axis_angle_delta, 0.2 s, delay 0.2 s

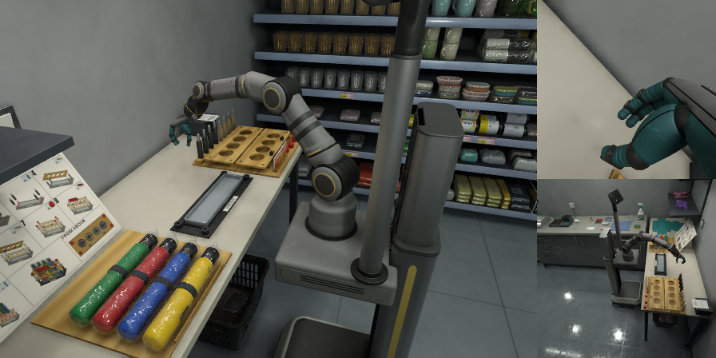R 624 -166 995, 0 0 -100, 100 0 0, 34, tips 13 16 105, 18 62 105, 3 63 105. Base. Camera -38 842 1524, 28 -82 -51, -95 -31 -2

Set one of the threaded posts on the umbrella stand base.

position: 0.0 -0.2 -0.1; rotation: 0.77 0.62 0.14 0.1; gripper: 3.4; thumb: 0.0 0.1 0.0; index: 0.0 0.0 0.0; middle: 0.0 0.0 0.0
base: 0.6 -9.6 0.1
